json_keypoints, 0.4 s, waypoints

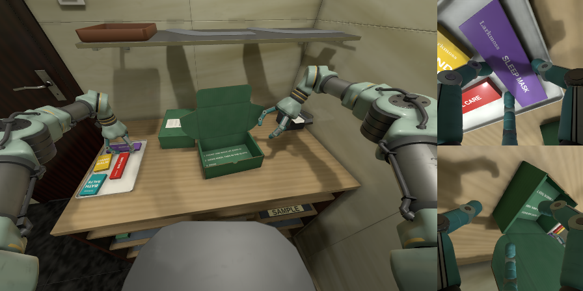R 614 -219 129, -16 49 -86, -25 82 51, 86, tips 0 -51 146, 44 26 146, -44 25 146. L 619 451 18, 0 0 -100, 99 14 0, 58, tips 0 41 146, 29 -19 146, -30 -19 145. Base. Head 0 43. Camera 110 1 518, 73 0 -69, 0 -100 0
{"right": {"points": [633.0, -277.3, 232.2, 627.5, -262.0, 102.1, 601.0, -175.0, 156.5], "thumb": [0.0, -51.3, 146.3], "index": [44.0, 25.8, 146.3], "middle": [-43.9, 25.4, 146.4]}, "left": {"points": [619.4, 451.9, 138.5, 657.9, 457.0, 18.4, 580.9, 445.9, 18.5], "thumb": [0.0, 40.8, 146.4], "index": [28.7, -18.6, 145.7], "middle": [-30.2, -18.9, 145.4]}, "base": [0.0, 0.0, 0.000], "head": [0.001, 0.751]}

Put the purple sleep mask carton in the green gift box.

{"right": {"points": [633.2, -278.1, 232.3, 627.8, -262.7, 102.1, 601.3, -175.7, 156.8], "thumb": [0.0, -51.3, 145.8], "index": [43.9, 25.9, 146.2], "middle": [-44.1, 25.4, 146.4]}, "left": {"points": [620.1, 451.3, 154.9, 650.6, 456.1, 34.7, 588.6, 446.4, 35.0], "thumb": [0.0, 31.9, 145.3], "index": [24.7, -11.6, 144.7], "middle": [-27.6, -15.0, 145.4]}, "base": [0.2, -0.2, 0.000], "head": [-0.006, 0.751]}
